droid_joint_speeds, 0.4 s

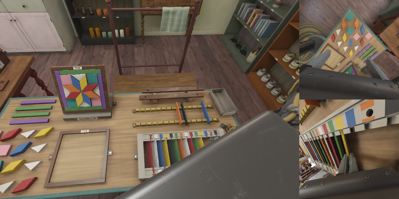R joints 35 75 -122 100 15 9 -60, 218 -388 37, 22 53 -82, -31 -76 -58, 5. L joints 117 32 -136 50 -82 36 -162, 639 516 431, -2 -1 -100, 99 11 -2, 110. Torso joints 911. Camera 141 5 803, 52 -30 -80, -46 -89 3

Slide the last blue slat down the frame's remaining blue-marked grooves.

[0.00, 0.00, 0.00, 0.00, 0.00, 0.00, 0.00, 0.82, 0.00, 0.00, 0.00, 0.00, 0.00, 0.00, 0.00, 0.00, 0.000]
